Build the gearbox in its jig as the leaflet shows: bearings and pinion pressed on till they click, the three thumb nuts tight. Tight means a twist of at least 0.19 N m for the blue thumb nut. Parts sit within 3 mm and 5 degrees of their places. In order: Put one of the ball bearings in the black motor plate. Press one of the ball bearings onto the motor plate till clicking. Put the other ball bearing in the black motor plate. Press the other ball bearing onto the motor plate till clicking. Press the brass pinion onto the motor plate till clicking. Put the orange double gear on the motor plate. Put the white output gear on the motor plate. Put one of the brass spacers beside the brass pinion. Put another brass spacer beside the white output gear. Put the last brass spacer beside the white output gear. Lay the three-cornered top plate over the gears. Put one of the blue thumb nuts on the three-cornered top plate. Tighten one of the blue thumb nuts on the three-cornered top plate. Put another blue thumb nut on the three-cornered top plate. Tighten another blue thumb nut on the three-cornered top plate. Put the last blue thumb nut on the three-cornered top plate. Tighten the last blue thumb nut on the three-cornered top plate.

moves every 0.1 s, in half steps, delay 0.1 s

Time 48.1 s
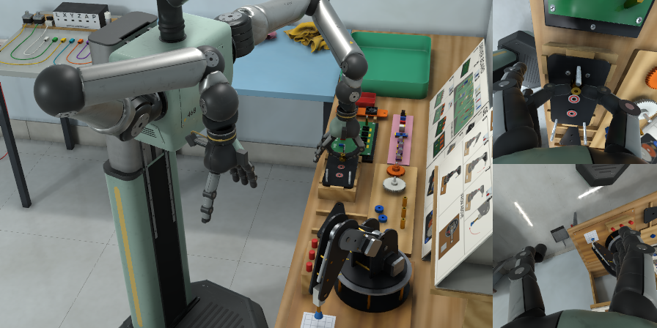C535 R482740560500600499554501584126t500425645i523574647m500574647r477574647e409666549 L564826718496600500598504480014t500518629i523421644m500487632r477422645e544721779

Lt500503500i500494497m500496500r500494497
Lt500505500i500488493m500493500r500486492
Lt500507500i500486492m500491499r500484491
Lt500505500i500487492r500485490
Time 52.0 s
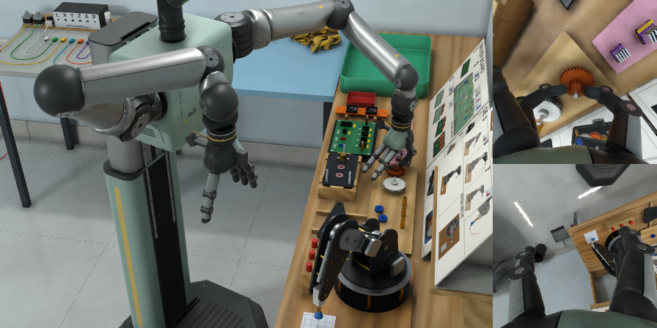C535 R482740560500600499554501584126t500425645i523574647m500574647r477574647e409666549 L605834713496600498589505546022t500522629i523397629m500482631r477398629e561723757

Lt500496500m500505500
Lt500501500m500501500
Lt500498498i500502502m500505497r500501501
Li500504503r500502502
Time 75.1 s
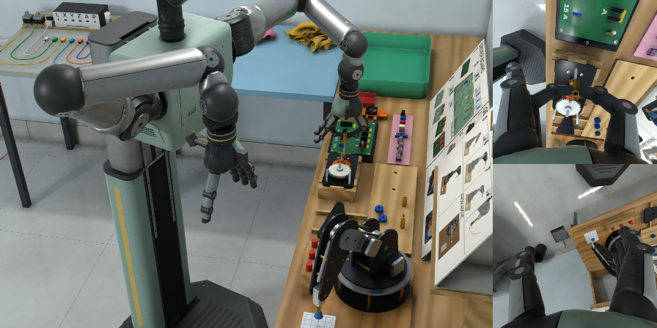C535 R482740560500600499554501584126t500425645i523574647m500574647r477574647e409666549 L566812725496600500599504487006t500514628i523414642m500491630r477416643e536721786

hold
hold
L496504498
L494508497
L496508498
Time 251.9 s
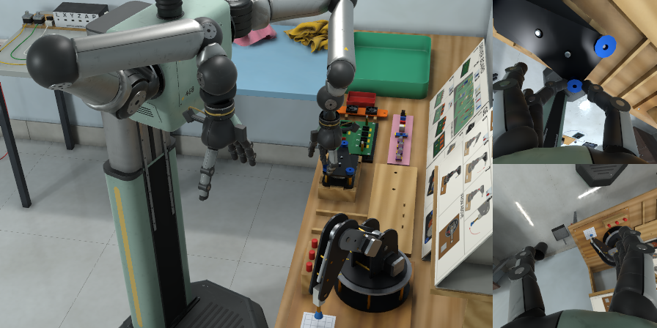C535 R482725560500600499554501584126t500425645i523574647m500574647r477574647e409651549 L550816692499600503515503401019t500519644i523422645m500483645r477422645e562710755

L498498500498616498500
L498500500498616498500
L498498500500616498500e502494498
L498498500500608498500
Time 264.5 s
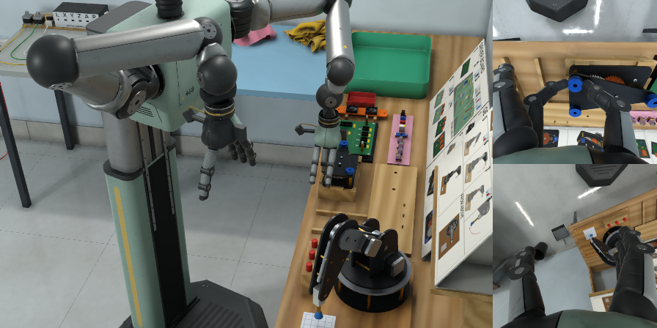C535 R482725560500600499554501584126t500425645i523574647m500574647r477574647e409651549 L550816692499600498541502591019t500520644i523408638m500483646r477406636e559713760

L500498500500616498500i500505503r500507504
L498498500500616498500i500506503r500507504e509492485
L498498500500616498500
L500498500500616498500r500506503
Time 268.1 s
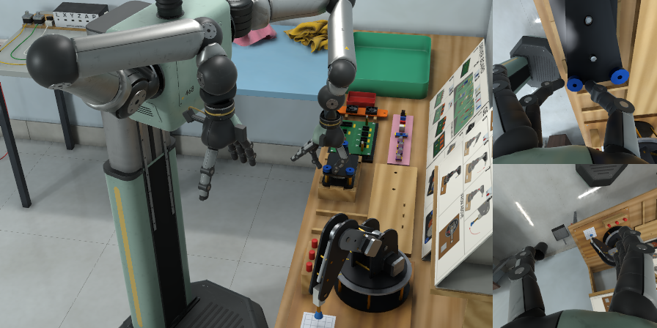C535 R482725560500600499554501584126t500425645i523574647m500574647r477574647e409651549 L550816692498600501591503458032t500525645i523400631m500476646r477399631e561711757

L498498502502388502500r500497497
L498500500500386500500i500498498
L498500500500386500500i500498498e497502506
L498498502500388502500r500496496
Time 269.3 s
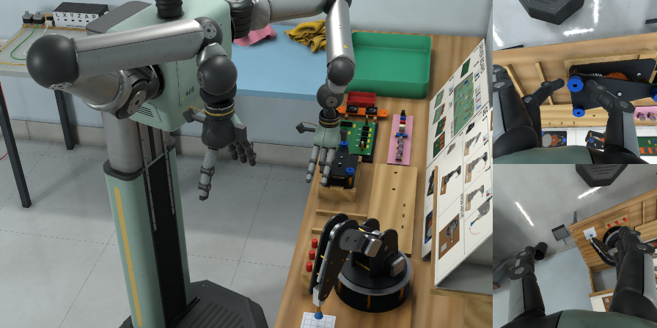C535 R482725560500600499554501584126t500425645i523574647m500574647r477574647e409651549 L550816692499600498542503591032t500525645i523400631m500476646r477398630e559713760

Lt500499500i500498498m500502500
Lt500494498i500499499m500510497r500503502
Lt500499500i500497498m500503499r500499500
Lt500493498i500499499m500511496r500502502
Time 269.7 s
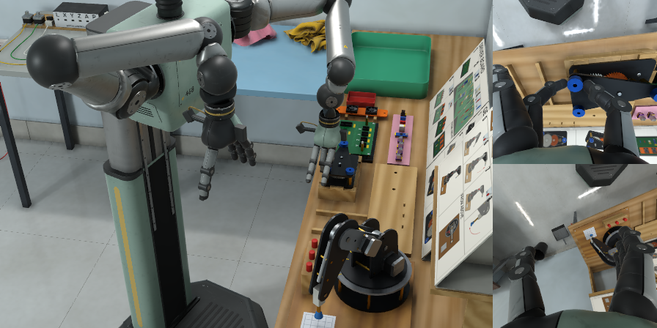C535 R482725560500600499554501584126t500425645i523574647m500574647r477574647e409651549 L550816692499600498542503591022t500521644i523401632m500482646r477399631e559713760

Lt500487496i500502502m500519493r500505504
Lt500485494i500506505m500523490
Li500506505r500506505
Lt500485495i500506505r500506505
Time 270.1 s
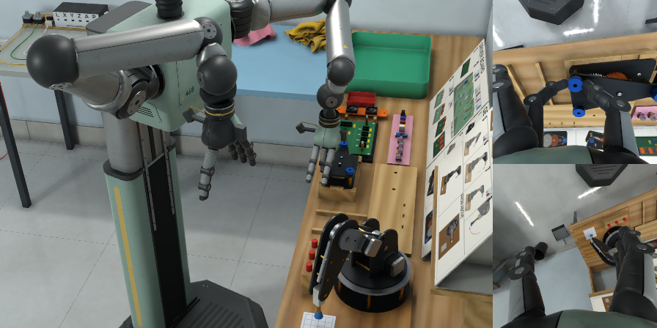C535 R482725560500600499554501584126t500425645i523574647m500574647r477574647e409651549 L550816692499600498542503591019t500519644i523403634m500483646r477403634e559713760

Li500506505r500507505
L498496500500506500500i500506504r500507504
L498498500500544498500r500507504
L498498500500586498500t500486494i500503502r500507504e507490491
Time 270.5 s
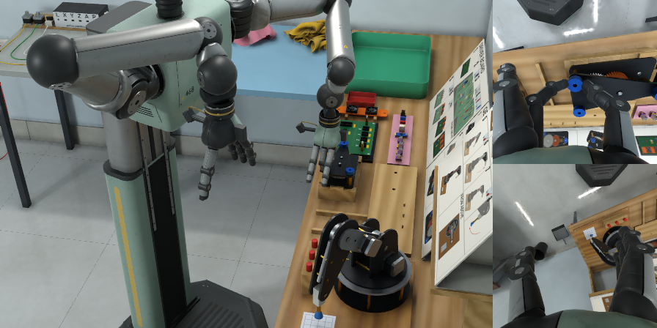C535 R482725560500600499554501584126t500425645i523574647m500574647r477574647e409651549 L550816692498600498548503588019t500519644i523410639m500483646r477411640e559713760

L498498500500604498500i500504502r500507504
L498498500500608498500i500504502r500507504
L498498500500608498500
L498498500500608498500i500504502r500503501
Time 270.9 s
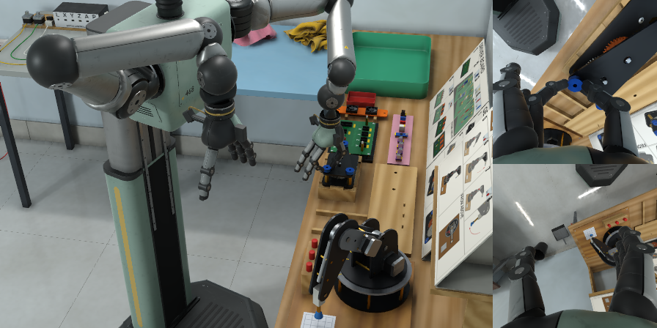C535 R482725560500600499554501584126t500425645i523574647m500574647r477574647e409651549 L550816692498600500598502518018t500519644i523415642m500483646r477420644e560712758

L498498500500608498500i500505502e509490489
L498498500498606500500
L498498500500608500500i500504502r500501500
L498498500500610498500
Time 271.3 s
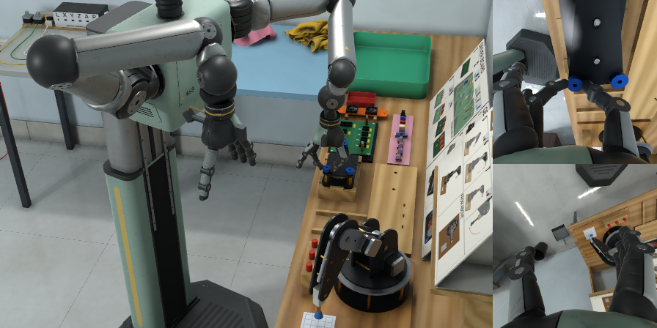C535 R482725560500600499554501584126t500425645i523574647m500574647r477574647e409651549 L550816692497600501586503449018t500519644i523420644m500483646r477421645e561711756

L498498500498610498500
L498498500498608498500e503494492
L498498498500608498500
L498498498500600498500
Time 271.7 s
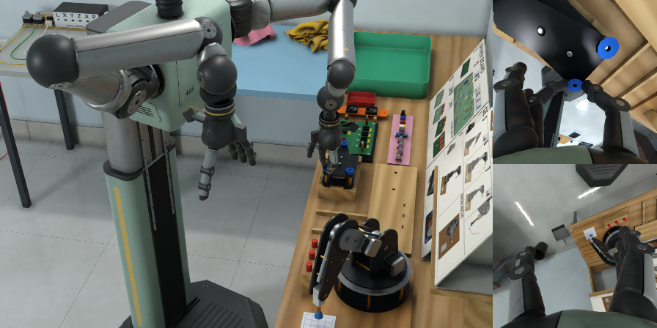C535 R482725560500600499554501584126t500425645i523574647m500574647r477574647e409650549 L550816692499600503521503402018t500519644i523421645m500483646r477422645e562710755

L498498500498562498500
L498498500498522500500
hold
hold
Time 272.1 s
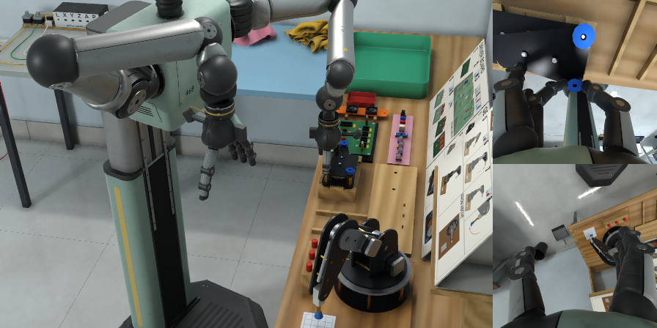C535 R482725560500600499554501584126t500425645i523574647m500574647r477574647e409650549 L550816692500600503482502402018t500519644i523421645m500483646r477422645e562710754

L498498498500498498500t500489496i500501500m500517494
L498498498500496498500t500496499m500506498
L498498500500498500500t500501500i500499500m500501500
L498498500500494500500i500499500m500500499
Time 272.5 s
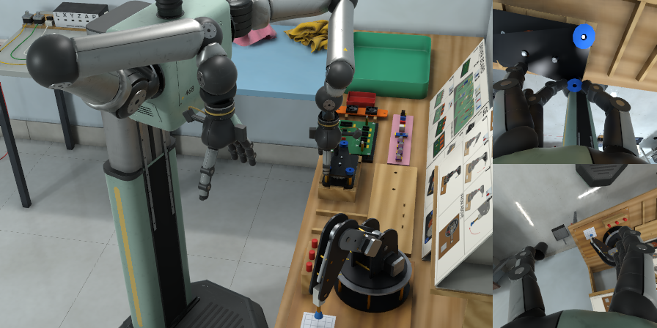C535 R482725560500600499554501584126t500425645i523574647m500574647r477574647e409650549 L550816692501600503484503401020t500519644i523422645m500482646r477422645e562710754

L498498500500456500500t500501500m500500499e502496500
L498500500500414502500t500501500
L500500500500396502500t500503500i500499499m500498500r500498499
L498498502500390502500t500505500m500497500
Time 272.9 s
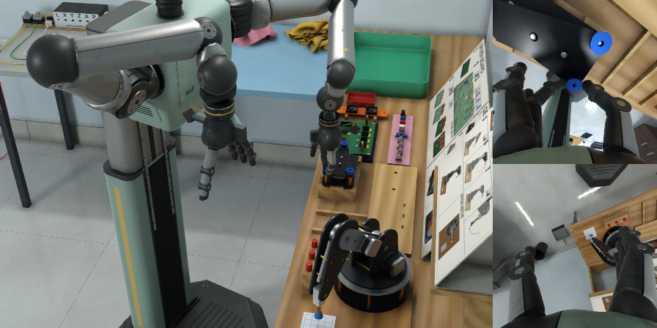C535 R482725560500600499554501584126t500425645i523574647m500574647r477574647e409650549 L550816692499600503527503404024t500521644i523421645m500479646r477422645e562710754

L498498502500390500500e497502506
L498498502500390500500t500502500i500492496r500492496
L498498500500392502500t500501500i500485491r500488493
L498500502500390502500t500501500i500484490m500499500r500483490
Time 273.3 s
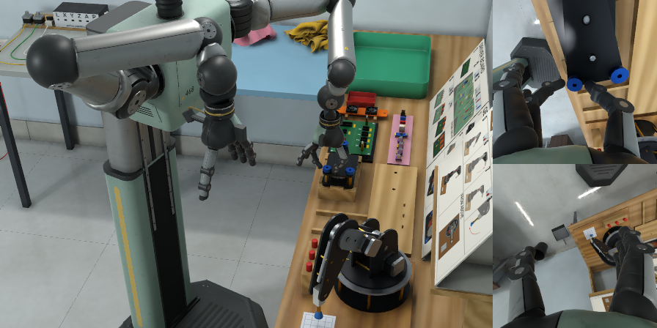C535 R482725560500600499554501584126t500425645i523574647m500574647r477574647e409651549 L550816692498600501589502455031t500525645i523417643m500477646r477417642e561711756

L498500502502388502500i500487491r500485491e498502504
L498498500500390502500i500490493r500489492
L498498500500390502500m500499501
L498498502500390502500i500496497r500497497
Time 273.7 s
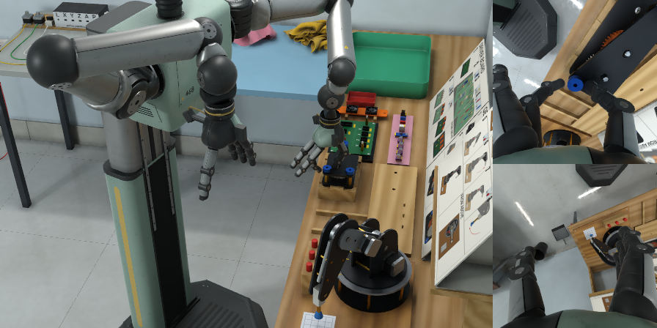C535 R482725560500600499554501584126t500425645i523574647m500574647r477574647e409651549 L550816692498600499593503537032t500526645i523400632m500476646r477401633e560712758

L498498502502390502500r500498498e500498502
L498498500500396500500i500499499r500495496
L498498500500438500500r500498498
L498500502
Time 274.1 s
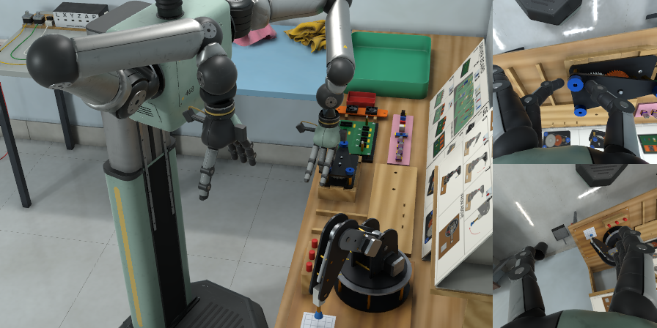C535 R482725560500600499554501584126t500425645i523574647m500574647r477574647e409650549 L549816692499600498541502591033t500526645i523398630m500475647r477402633e559713760

L500498500500498500500i500498498r500496496
L498498500500500500500r500496496
Lr500496497
Lt500499501i500498498m500502500r500495495
Lt500496501m500506500
L498498498t500492500
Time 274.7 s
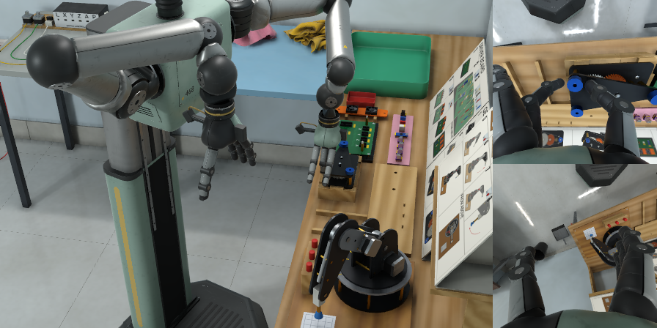C535 R482725560500600499554501584126t500425645i523574647m500574647r477574647e409651549 L550816692499600498537502593032t500525645i523399631m500476647r477401633e559713760

Lt500494500m500506500
Lt500494500m500506500
Lt500496498i500498498m500505498
Lt500490496i500501500m500514494r500498499
L498500500t500485494i500504503m500520491r500502502
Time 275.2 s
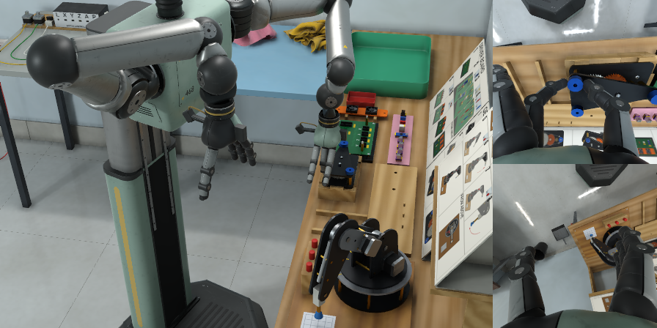C535 R482725560500600499554501584126t500425645i523574647m500574647r477574647e409651549 L550815692499600498537502593022t500521646i523400631m500482647r477402633e559713760

Lt500491496i500506505m500512495r500505504
Lt500493498i500505504m500509497r500507505
Li500504503r500507505
hold
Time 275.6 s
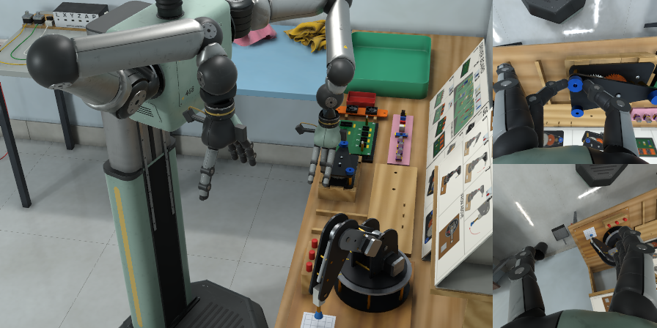C535 R482725560500600499554501584126t500425645i523574647m500574647r477574647e409651549 L550816692499600498537502593020t500520645i523407637m500483646r477406636e559713760

L498498500500508500500i500503502r500506504
L498498500500546498500
L498498500500588498500
L498498500500608498500t500492497m500510496r500503501
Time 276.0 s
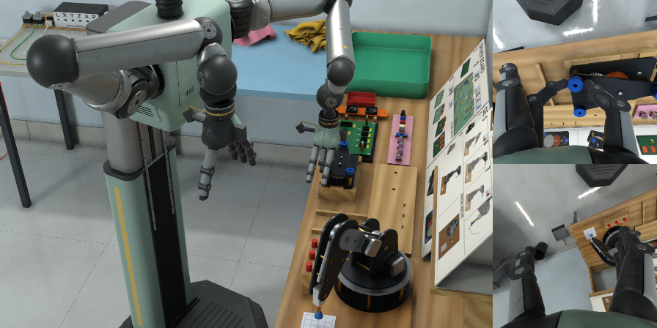C535 R482725560500600499554501584126t500425645i523574647m500574647r477574647e409651549 L550816692499600498551502586021t500521645i523411640m500483646r477412641e559713760

L500498500498612498500t500490496i500501501m500513495e505492487
L500498500498610500500t500488496m500515494r500502501
L498498500500610498500t500487495i500501500m500518493r500504502
L498498498500610498500t500486495m500520492r500505502
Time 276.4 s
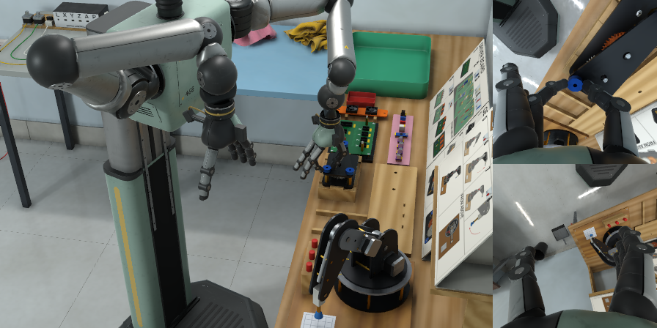C535 R482725560500600499554501584126t500425645i523574647m500574647r477574647e409651549 L550816692497600499598503520020t500520645i523411640m500483646r477416642e560712758

L498498498500610498500t500485494m500522490r500504502e509494485
L498498498500612498500r500503501
L498498498498610498500t500484494i500495497m500523490r500502501
L498498498498610498500r500502501e505492491
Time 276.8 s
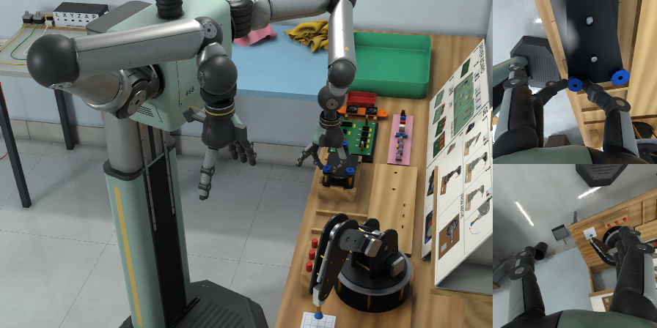C535 R482725560500600499554501584126t500425645i523574647m500574647r477574647e409651549 L550816692498600502580503440019t500520644i523417643m500483646r477420644e561711756

L498498498500610498500
L498498498500610498500
L498498498498602498500
L498498498498566498500
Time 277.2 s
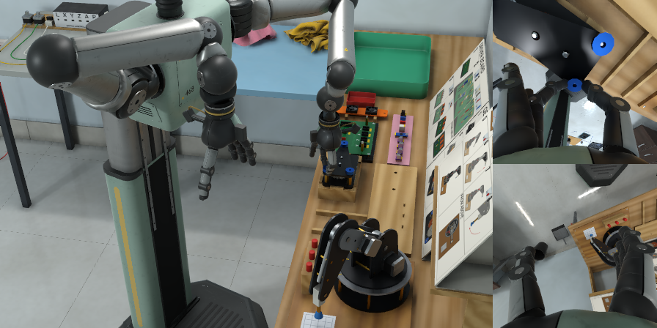C535 R482725560500600499554501584126t500425645i523574647m500574647r477574647e409650549 L550816692500600503509503400019t500519644i523412641m500483646r477422645e562710754

hold
L498498498500504500500
hold
hold
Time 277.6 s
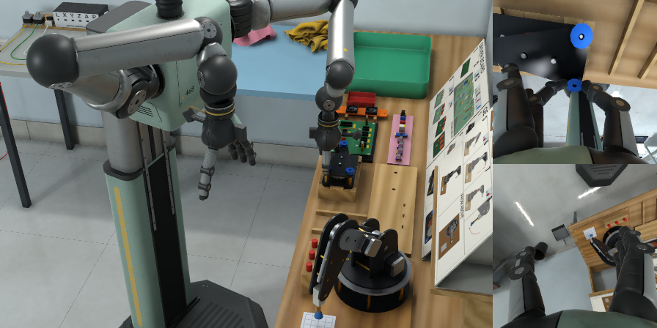C535 R482725560500600499554501584126t500425645i523574647m500574647r477574647e409650549 L550816692500600503479503402019t500519644i523411640m500482646r477422645e562710754

L498498498498496500500t500489496m500518493
L498498498498494500500t500496499m500506498
Lt500501500m500500501
L498498500500494500500m500499500
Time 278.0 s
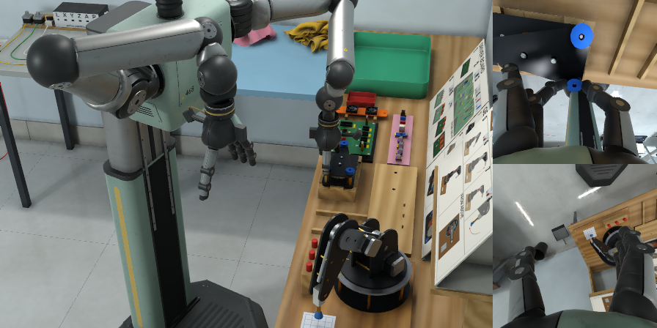C535 R482725560500600499554501584126t500425645i523574647m500574647r477574647e409650549 L550816692500600503481503402021t500519645i523411640m500481646r477422645e562710754

L498498500500458500500t500501500e502496498
L498500500500416500500t500501500m500500499
L498498500500396502500t500503500m500498499
L498498502500392502500t500505500i500495497m500497499r500492496
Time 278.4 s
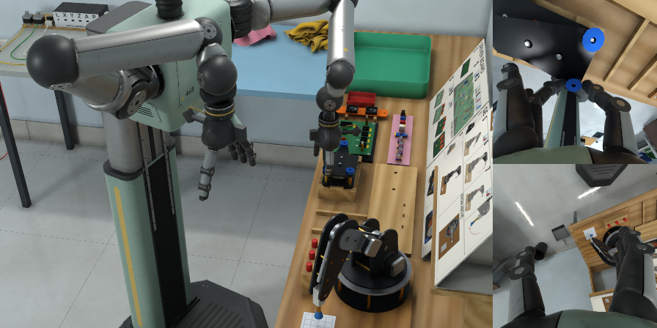C535 R482725560500600499554501584126t500425645i523574647m500574647r477574647e409651549 L550816692500600502513502401024t500520645i523411640m500479647r477422645e562710754

L498500502500392502500t500505500i500494496m500496500r500486492e497502506
L498500502500394502500m500497500r500484491
L500498502502394500500i500491493m500499500r500487491
L498498502502394502500i500492493r500488491
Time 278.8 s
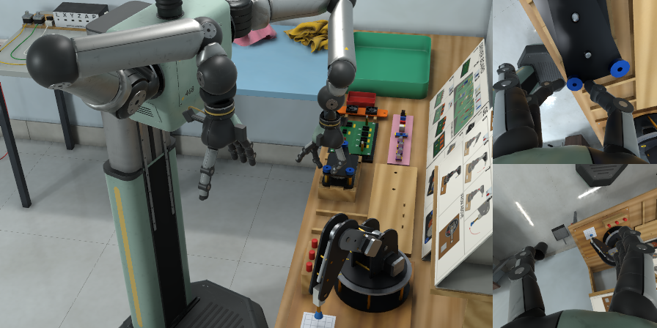C535 R482725560500600499554501584126t500425645i523574647m500574647r477574647e409651549 L550816692498600501587503450032t500525645i523406637m500475646r477407637e561712756

L498498500500392502500t500501500i500495495r500495496e496502504
L498500502500394500500i500496496r500492493
L498498502500394500500i500497498r500496496
L498498502500400502500i500497498r500497497
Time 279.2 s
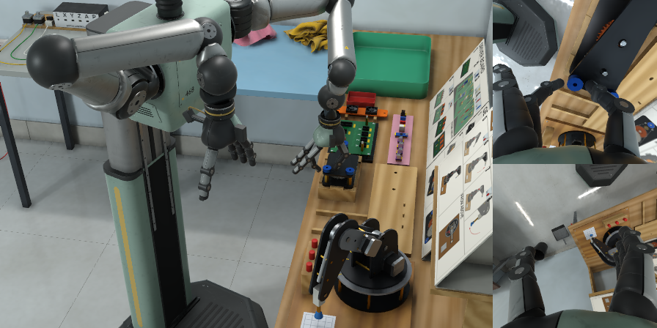C535 R482725560500600499554501584126t500425645i523574647m500574647r477574647e409651549 L550816692498600499598502519033t500526645i523403634m500475646r477401632e560712758

L498500500500438502500i500496496r500497497
L498500500i500496497
L498498500500498500500
hold
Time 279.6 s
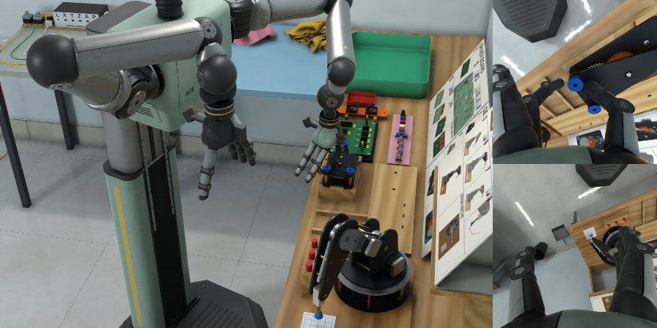C535 R482725560500600499554501584126t500425645i523574647m500574647r477574647e409651549 L550816692498600498578503562033t500526645i523401633m500475646r477400632e559713759

hold
hold
Lt500497500m500502500r500498498
Lt500494500m500506500
Lt500490500m500509500
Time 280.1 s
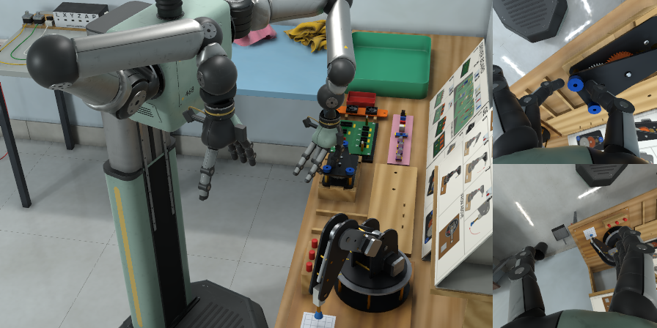C535 R482725560500600499554501584126t500425645i523574647m500574647r477574647e409651549 L549816692498600498579503562031t500525645i523398629m500476646r477400631e559713759

Lt500496500m500504500
Lt500501500m500504500
Lt500496499m500505499
Lt500488496i500504504m500517494r500500499
Lt500480492i500506505m500527487r500503502
Lt500478491i500506505m500529485r500505504
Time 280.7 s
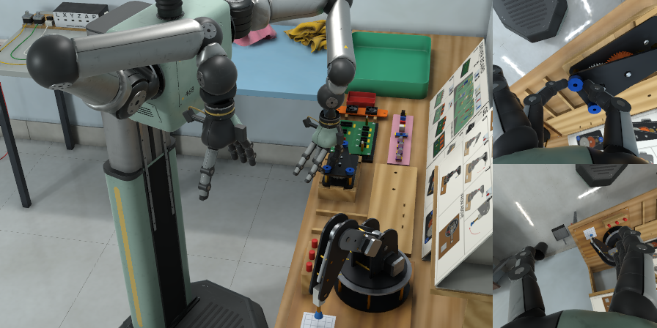C535 R482725560500600499554501584126t500425645i523574647m500574647r477574647e409651549 L550816692498600498579503562020t500520645i523398630m500483646r477401632e559713759

Li500506505m500529485r500505504
Li500506505r500503502
Lt500479491i500507505r500502502
L498498500500516500500r500502501
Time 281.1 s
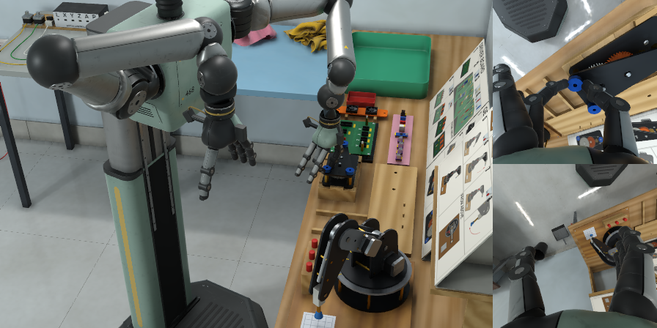C535 R482725560500600499554501584126t500425645i523574647m500574647r477574647e409651549 L550816692498600498579503562018t500519645i523405636m500484646r477409639e559713759

L498498500500542500500e505492493
L498498500500560498500i500504503
L498498500500566498500i500505503
L498498500500566500500
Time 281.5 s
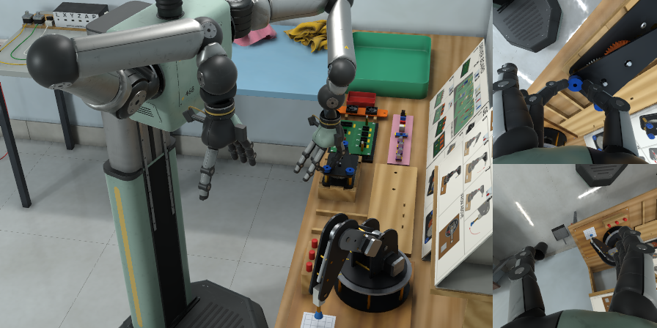C535 R482725560500600499554501584126t500425645i523574647m500574647r477574647e409651549 L550816692498600499595502532018t500519645i523411640m500484646r477415642e560712758

L498498500500568500500i500501500
L498498500500566498500i500501500
L498498500498560498500i500502501
L498498500498556498500i500504502e503492494
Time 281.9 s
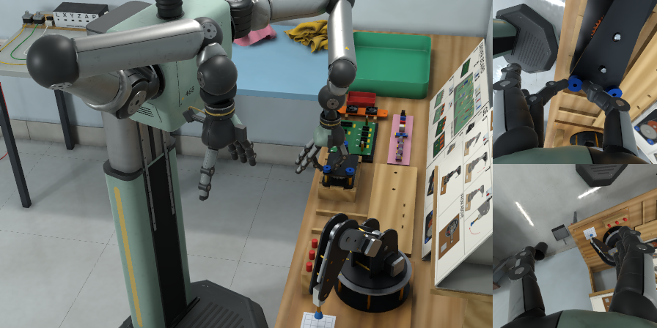C535 R482725560500600499554501584126t500425645i523574647m500574647r477574647e409651549 L550816692497600501599503488018t500519645i523415642m500483646r477415643e560712757

L498498500500554498500
L498498500500554500500
L498498500500554500500i500503501
L498498500500554498500
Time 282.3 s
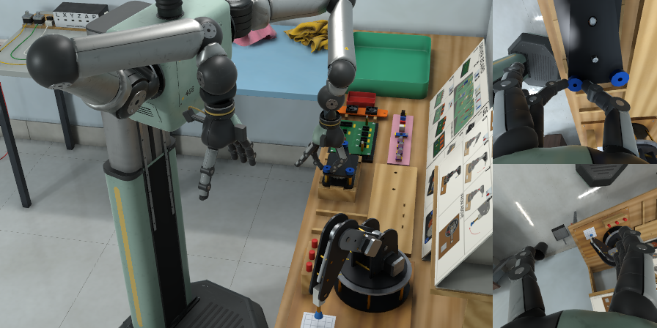C535 R482725560500600499554501584126t500425645i523574647m500574647r477574647e409651549 L550816692497600501586503448018t500519645i523418644m500483646r477415643e561711756

L498498500500554498500
L498498500500542500500i500502501
L498498500500520500500
hold
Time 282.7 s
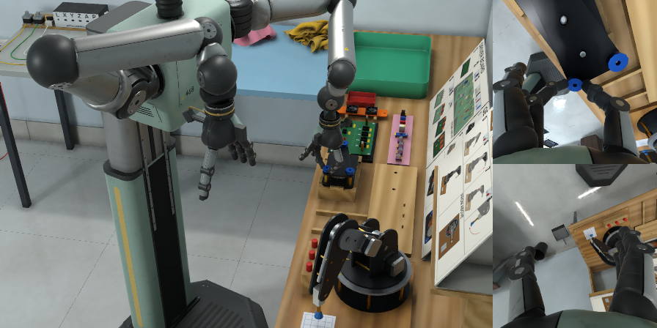C535 R482725560500600499554501584126t500425645i523574647m500574647r477574647e409651549 L550816692498600502561503420018t500519645i523421645m500483646r477415643e561711755

hold
L498498500500514498500
L498498500500528498500
L498498500498532500500
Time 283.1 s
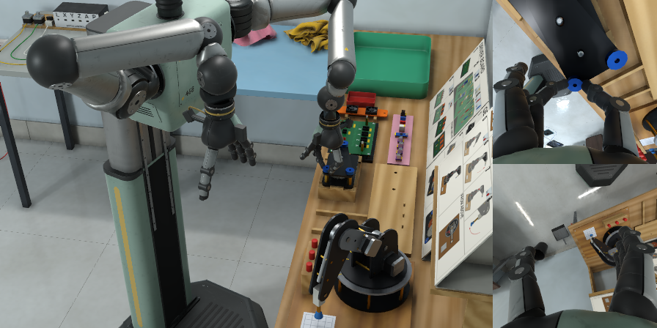C535 R482725560500600499554501584126t500425645i523574647m500574647r477574647e409651549 L550816692499600502556503417018t500519645i523422645m500483646r477415643e562711755

L498498500498530500500e501492494
L498498500500530500500
L498498500500530500500
L498498500500520500500
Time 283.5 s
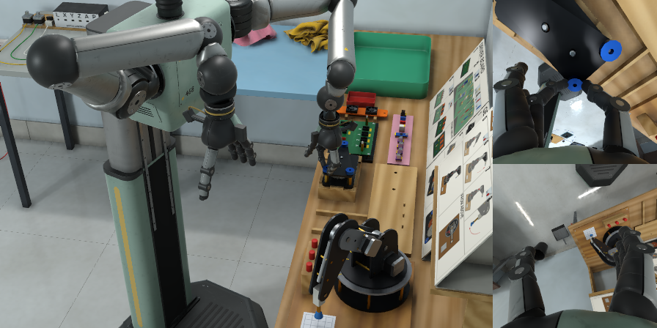C535 R482725560500600499554501584126t500425645i523574647m500574647r477574647e409651549 L550816692499600502536503407018t500519645i523422645m500483646r477415643e562710754

hold
hold
L498498500500516498500
L498498500498530498500
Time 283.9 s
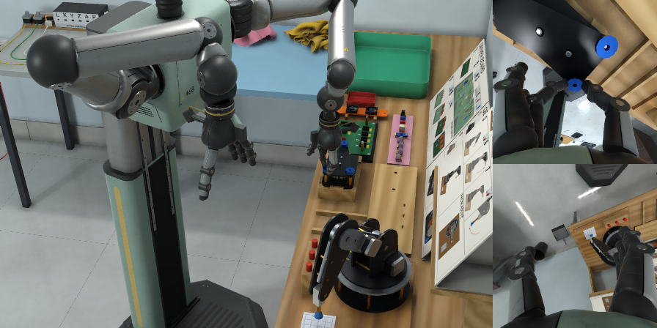C535 R482725560500600499554501584126t500425645i523574647m500574647r477574647e409651549 L550816692499600503528503404018t500519645i523422645m500483646r477415643e562710754

L498498498498534500500
L498498500500532500500
L498498500500522498500
hold
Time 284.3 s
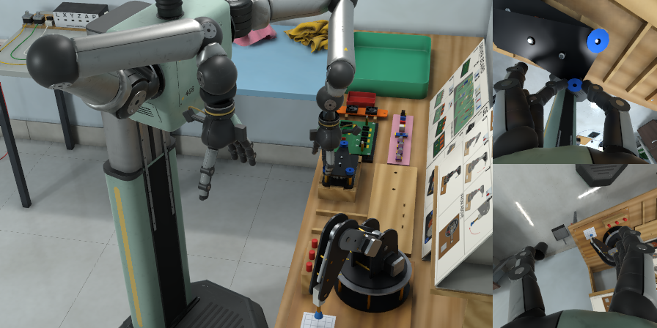C535 R482725560500600499554501584126t500425645i523574647m500574647r477574647e409651549 L550816692499600503506503400018t500519645i523422645m500483646r477415643e562710754

hold
hold
L498498498500516500500
L498498498500530500500
